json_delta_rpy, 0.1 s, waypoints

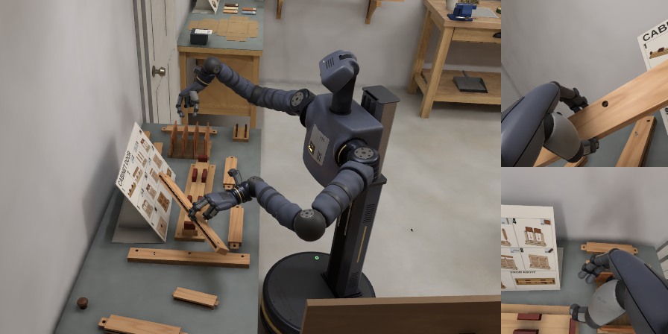R 509 -416 269, 13 48 -87, 76 -61 -22, 42, tips 15 19 124, 24 75 125, 6 75 125, -10 40 66, -22 39 59. L 612 125 176, 69 4 -72, -69 -26 -67, 42, tips 14 -18 124, 24 -75 125, 6 -75 125, -10 -43 56, -22 -42 51. Base. Camera 929 1376 1268, -30 -77 -56, -94 34 5

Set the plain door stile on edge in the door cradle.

{"right": {"position": {"x": -3.8, "y": 28.0, "z": 3.8}, "rotation": {"roll": 1.0, "pitch": -0.2, "yaw": -1.5}, "thumb": {"thumb_x": 0.2, "thumb_y": 0.2, "thumb_z": 0.1}, "index": {"index_x": 0.0, "index_y": -0.6, "index_z": 0.2}, "ring": {"ring_x": -0.1, "ring_y": -0.7, "ring_z": 1.3}, "little": {"little_x": 0.2, "little_y": 0.0, "little_z": -0.1}}, "left": {"position": {"x": -7.2, "y": -19.4, "z": 1.7}, "rotation": {"roll": 4.2, "pitch": -1.0, "yaw": -4.6}, "grip": 0.29, "thumb": {"thumb_x": 5.5, "thumb_y": -44.0, "thumb_z": -17.2}, "index": {"index_x": -2.4, "index_y": 23.0, "index_z": -7.1}, "middle": {"middle_x": -0.5, "middle_y": 22.4, "middle_z": -7.8}, "ring": {"ring_x": -0.1, "ring_y": -0.2, "ring_z": -0.2}, "little": {"little_x": 0.7, "little_y": 0.9, "little_z": 0.0}}}
